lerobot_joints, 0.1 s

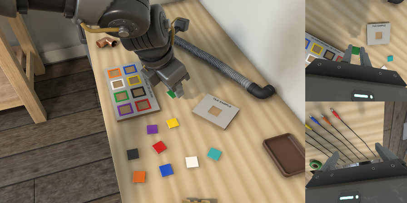R joints 127 -7 -119 89 -57 37 -173, 498 24 114, 0 0 -100, 0 -100 0, 110. L joints -34 122 11 88 -46 14 132, 530 636 65, 33 11 -94, 32 -95 0, 24. Torso joints 568. Camera 374 209 526, 15 65 -74, 96 -28 -5
{"right_j1.pos": 127.1, "right_j2.pos": -6.7, "right_j3.pos": -118.5, "right_j4.pos": 89.1, "right_j5.pos": -57.0, "right_j6.pos": 37.3, "right_j7.pos": -172.6, "right_grip.pos": 100, "left_j1.pos": -34.1, "left_j2.pos": 122.2, "left_j3.pos": 10.7, "left_j4.pos": 88.3, "left_j5.pos": -46.3, "left_j6.pos": 13.8, "left_j7.pos": 132.4, "left_grip.pos": 22, "t1.pos": 568.3}

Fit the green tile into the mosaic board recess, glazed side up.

{"right_j1.pos": 127.1, "right_j2.pos": -6.7, "right_j3.pos": -118.5, "right_j4.pos": 89.2, "right_j5.pos": -57.0, "right_j6.pos": 37.2, "right_j7.pos": -172.5, "right_grip.pos": 100, "left_j1.pos": -23.3, "left_j2.pos": 116.3, "left_j3.pos": 3.2, "left_j4.pos": 90.4, "left_j5.pos": -48.3, "left_j6.pos": 14.4, "left_j7.pos": 120.1, "left_grip.pos": 13, "t1.pos": 568.4}
